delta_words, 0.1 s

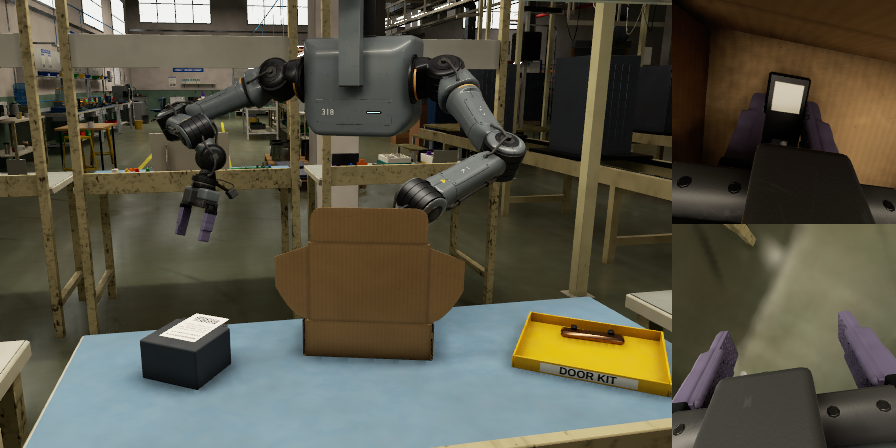R -381 382 1508, -23 94 -26, -74 0 67, 94. L 110 489 1105, -8 94 -34, -99 -5 9, 34. Base. Camera 513, 0 23 97, 100 0 0

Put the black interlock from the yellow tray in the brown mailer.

R right 0 L right 0 open 16 B500500500
